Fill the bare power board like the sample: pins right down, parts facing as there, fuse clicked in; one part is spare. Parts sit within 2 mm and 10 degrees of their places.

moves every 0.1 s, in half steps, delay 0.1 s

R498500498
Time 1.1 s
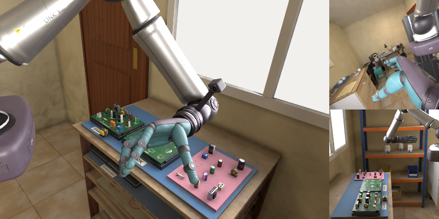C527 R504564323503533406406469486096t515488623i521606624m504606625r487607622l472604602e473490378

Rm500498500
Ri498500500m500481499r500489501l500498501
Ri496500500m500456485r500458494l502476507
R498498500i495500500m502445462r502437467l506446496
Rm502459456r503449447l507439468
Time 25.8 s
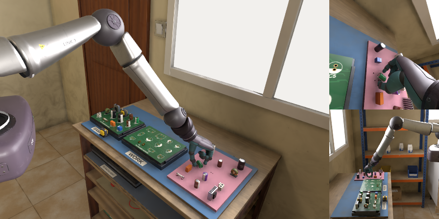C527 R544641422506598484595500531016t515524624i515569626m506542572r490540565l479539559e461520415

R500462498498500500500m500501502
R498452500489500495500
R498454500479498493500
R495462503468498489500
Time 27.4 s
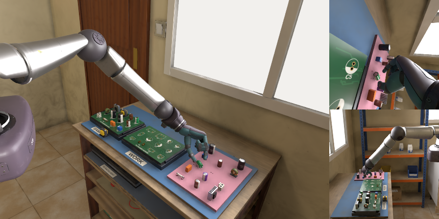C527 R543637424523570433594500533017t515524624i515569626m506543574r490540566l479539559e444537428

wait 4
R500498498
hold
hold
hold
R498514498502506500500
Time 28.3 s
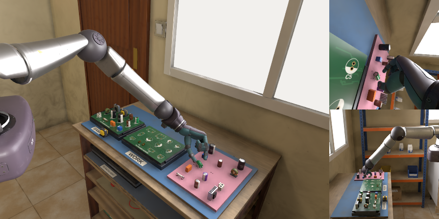C527 R543637424524571433594500533017t515524624i515569626m506543574r490540566l479539559e444537428

R499526496502510500500
R499532496
R501526496500506500500
R498516498
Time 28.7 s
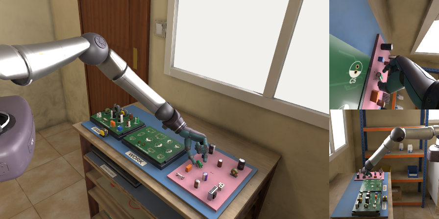C527 R543640424521571433596500529017t515524624i515569626m506543574r490540566l479539559e446540427

hold
hold
hold
Rt500505500i500494500
hold
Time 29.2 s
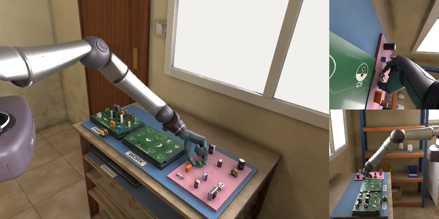C527 R543642424520571432596500529016t515525624i515569626m506543574r490540566l479539559e447541427

Rt500505500i500493500
Rt501505500i501493500
Rt500504500i501493500
Rt500504500i501492499
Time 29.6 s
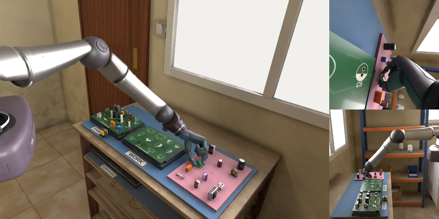C527 R543642424520571432596500529007t515531624i515562626m506543574r490540566l479539559e447541427

Rt500502499i501495498
Rt501506498i502491497m500500499r500501498l500500499
Rt501511497i502488496m500500497r500500497l500500497
hold
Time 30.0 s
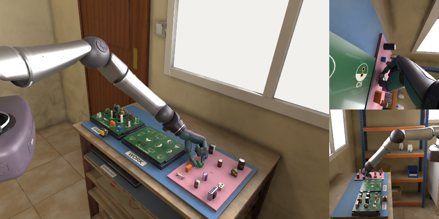C527 R543642424520571432596500529005t515531624i516560626m506543574r490540565l479539559e446541427

R498498498t501512497i502488496m500500497r500500497l501500497
R498488498502500500500t501510497i502490497m500500497r500500497l501501498
R498474498505498503500t501511497i502489496m500500497l501501498
R498462498517492506500t501507498i501492498m500500497r500500497l500500498
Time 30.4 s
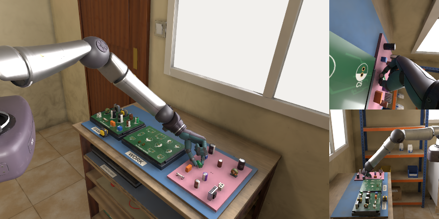C527 R543641424520571433596500529005t515532624i516559626m506544570r491540561l479540555e446540427

R498456498530488511500t501505498i501494498m500500497l500500498
R495456497540484513500m500500497r499501498
R492458500544482516500t501505499l500501500
R487462505545482518500t501506499i500495499r499502500
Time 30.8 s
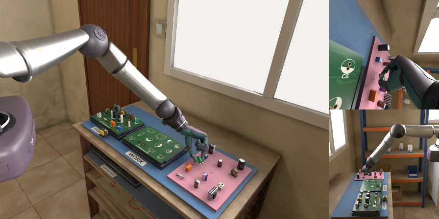C527 R543636424520582446594500535006t515531624i516559626m506544566r490540559l479540553e446527426

R484468509545482520500
R481474512545482520500
R480478514544482522500
R478482516542482522500t500506498i501492497m500500501
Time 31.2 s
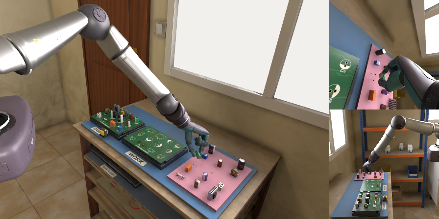C527 R540631427515594469590500544005t516531624i516560626m506544566r490542559l479541554e452514420

R478486518542482524500i501493498
R478490518541480526500t500507498i501492497e594448390
R479494520541480526500t501509498m500501499r500501499l500500499e605460368
R479496520541480527500t501510498i501491497m500501498r500501498l500500498e612476346
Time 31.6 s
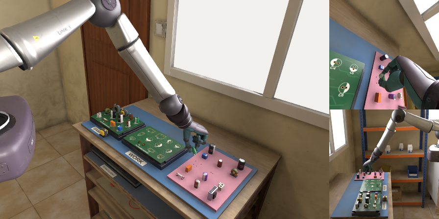C527 R536630431504600492585500553005t515531624i516559626m506544566r490542559l479541554e465505404

R479498520541482527500t501511497i502490497e616498327
R483494523541482527500t501512496i502488496m500500498r500501498l500501498e599516338
R483494521539482527500e574530377
R483496521537482529500t501511497
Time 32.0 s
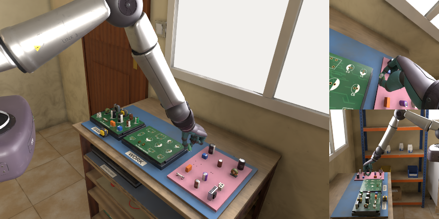C527 R532630436489599513578500562005t515532624i516559626m507545564r490543557l478542551e481505380

R481500520536482532500r500500499
R477504520535482534500t501509498i502490497m500501499
R477504520533482534500t501506499i501493498
R477504520533482536500t501505499i501495499m500500501r500499501l501499501
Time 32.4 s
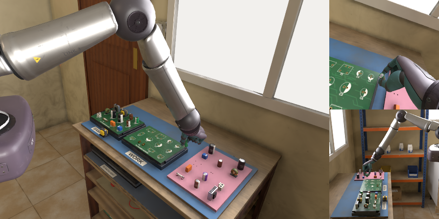C527 R529629440471591530572500570005t515532624i516559626m507545563r490543556l478542551e485512376

R479506520533482536500m500499503r500499502l501499502
R484512519530482533500
R486518515526484530500i500494498r500500502l500500502
R492516508518488520500
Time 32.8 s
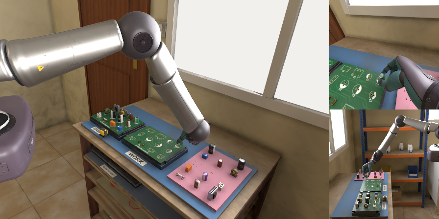C527 R525630444451577541565500576006t516531624i516560626m507544566r490542558l479541553e488523376

R493510503512494513500
hold
hold
hold
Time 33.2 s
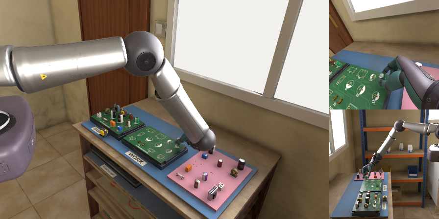C527 R524632445444570544562500579006t516531624i516560626m507544566r490542559l478541554e489528375

hold
hold
R500492502501484496500
R501488504503470495500
R502494509504458493500
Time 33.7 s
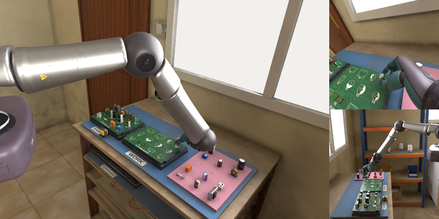C527 R524631445442571541557498582006t516531624i516560626m507544566r490542559l478541554e489530376

R502504509503458495500
R501506506503468497500
hold
hold
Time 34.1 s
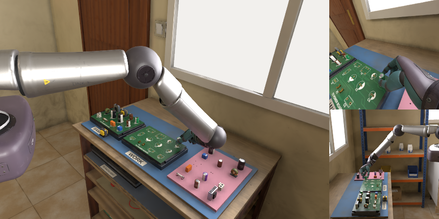C527 R525632446437572530540496592006t516531624i516560626m507544566r490542559l478541554e488538379

hold
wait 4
R496498499
hold
hold
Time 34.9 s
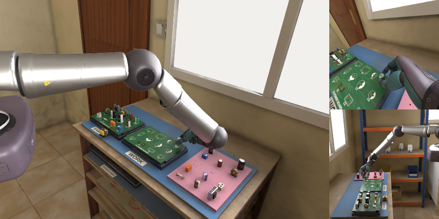C527 R524632446437572530539496592006t516531624i516560626m507544566r490542559l478541554e488538379

hold
hold
R499498496500510490500
R498498491500516484500e502448480
R496498491500516484500
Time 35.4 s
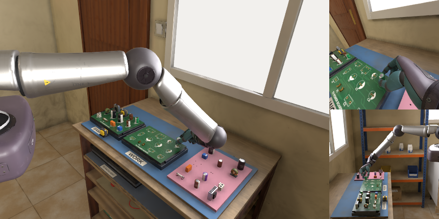C527 R524632446441574532542494590006t516531624i516560626m507544566r490542559l478541554e489535379

R495500493498510489500t499506498m500500501
R497502497
R498504502
R497504503
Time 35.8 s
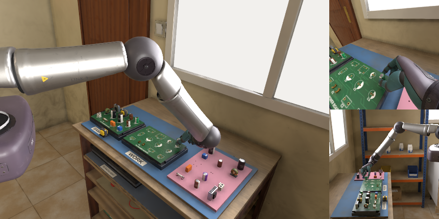C527 R524632446446577534546493589005t514532624i515560626m507544567r490542559l478541554e489531377

R498504502
R498504500
R500504498
R498504498t501505499
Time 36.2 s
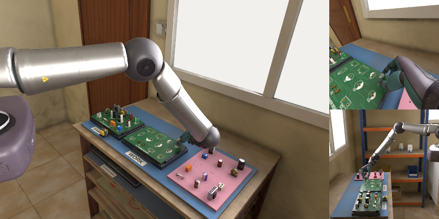C527 R524633446446577534546493589005t515532624i515560626m507544567r490542559l478541554e489532377

Rt501506499i501493498
Rt501507499i501492498
Rt500508498i501491498m500500499r500500499l501500499
Rt500509497i502490497m500500498r500500498
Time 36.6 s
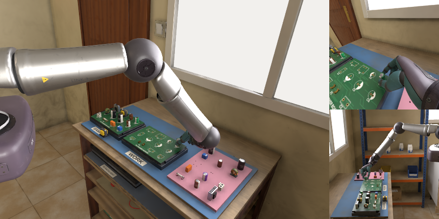C527 R524633446446577534546493589005t516532624i515560626m507544566r490542559l478541553e489532377

Rt500510497i502488496m500500497l500501498
R498502498t500511497i502487496r500501498
R498500500m500501498
Ri502488496
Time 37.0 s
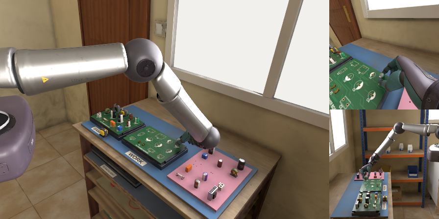C527 R524633446446577534546493588005t516532624i516560626m507545563r490543557l478542551e489532377

R498500500
hold
hold
R498496500
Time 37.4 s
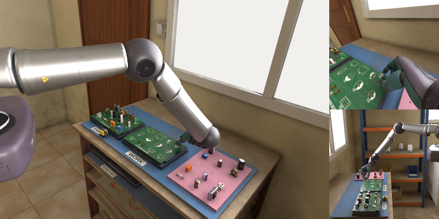C527 R524633446446577534546493589005t516532624i516559626m507545563r490543557l478542551e489532378

R498492498
R498492498504500501500
R499494496507500504500t500508498i501492498
R499498496t500505499i500495499m500499501
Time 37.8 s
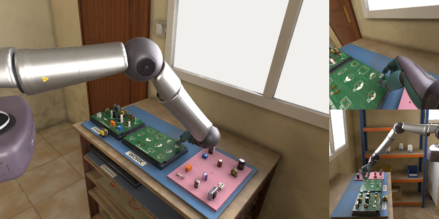C527 R524633446445576535546492588005t515532624i516559626m507545563r490543557l478542551e489532377

R499502496i500495498m500499502r500499501l501499501
R498502498m500499503r500499502l501499502
R498504498
R498506498
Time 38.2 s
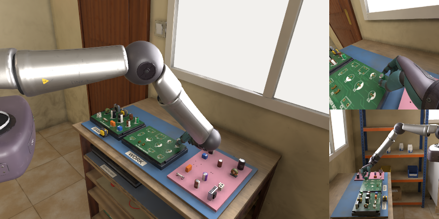C527 R524633446444575536546491588006t515531624i516560626m507544566r490542558l479541553e489534376

R498508498
hold
Rt500507498i501493498
R498504500t500508498i501492498
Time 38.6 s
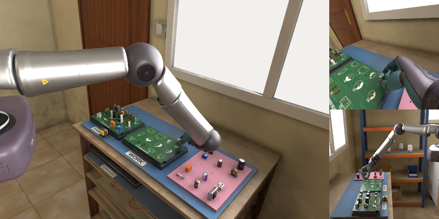C527 R524634446444575537546491588005t515532624i516560626m507544566r490542559l479541553e489534376

Rt500509497i501491497m500500499r500500499l500500499
Ri502489497m500501498r499501498
Rt500510497i502488497l500501498
Rt500511497i502488496m500501498r500501498
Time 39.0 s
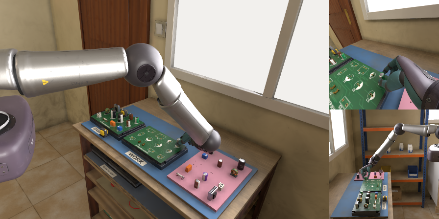C527 R524634446444575537546491588005t516532624i516560626m507545564r490543557l478541552e489535377

R498500500
Rr500500499
R498498500
hold
hold
